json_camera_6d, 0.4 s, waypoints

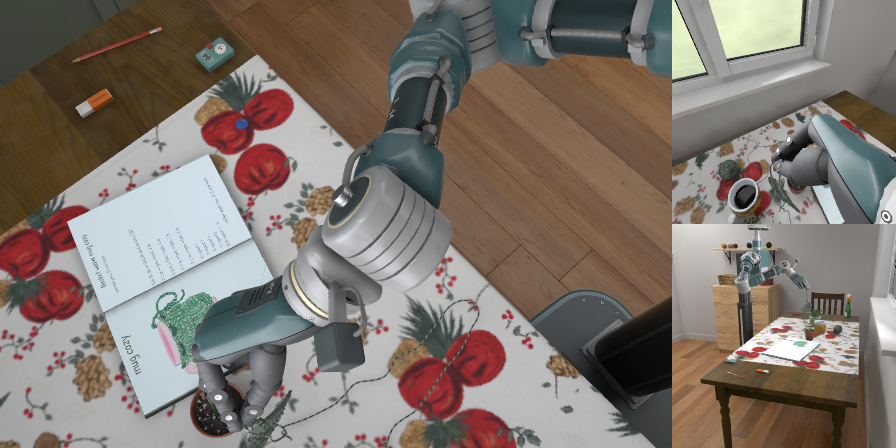R -83 164 544, -7 85 52, -99 -13 8, 0, tips 16 43 125, 24 50 125, 7 47 124, -11 43 56, -22 42 51. Camera 1669, -4 -38 -92
{"arm": {"position": [-0.083, 0.164, 0.544], "rotation": [-0.137, 0.508, -0.850, -0.988, -0.130, 0.081], "gripper": 0.000, "thumb": [0.016, 0.043, 0.125], "index": [0.024, 0.050, 0.125], "middle": [0.007, 0.047, 0.124], "ring": [-0.011, 0.043, 0.056], "little": [-0.022, 0.042, 0.051]}}

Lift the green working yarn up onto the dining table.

{"arm": {"position": [-0.076, 0.174, 0.536], "rotation": [-0.146, 0.524, -0.839, -0.987, -0.137, 0.086], "gripper": 0.000, "thumb": [0.017, 0.057, 0.119], "index": [0.021, 0.042, 0.122], "middle": [0.006, 0.041, 0.121], "ring": [-0.011, 0.044, 0.055], "little": [-0.022, 0.041, 0.051]}}
